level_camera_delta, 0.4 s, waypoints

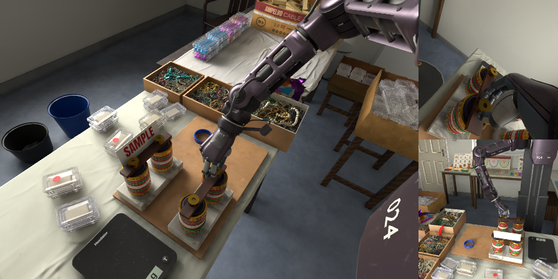R 57 521 373, 0 100 -1, -65 0 -76, 18, tips 11 23 104, 22 54 106, 5 53 105, -8 35 47, -18 35 43. Base. Camera 693, 6 73 68, 100 -8 0

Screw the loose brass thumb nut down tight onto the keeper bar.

R501499499500539500486t506525490i497485494m499489495r499501500l500500500 B500501500
